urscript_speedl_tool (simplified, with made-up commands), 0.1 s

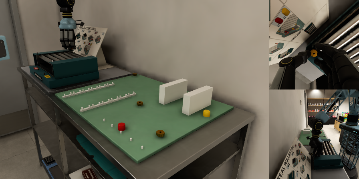R -422 216 1384, 0 100 0, -12 0 -99, 19, tips 0 -22 176, 30 11 176, 0 20 179, -30 11 176. Base. Camera 384, 0 36 93, 100 0 0

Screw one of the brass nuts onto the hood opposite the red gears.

speedl(in_tool([0.000, 0.000, 0.000, 0.00, 0.00, 0.00]), a=5)
rq_move(221)
set_thumb([0.000, 0.000, 0.000])
set_index([0.000, 0.000, 0.000])
set_middle([0.000, 0.000, 0.000])
set_ring([0.000, 0.000, 0.000])
set_base([0.000, 0.000, 0.00])
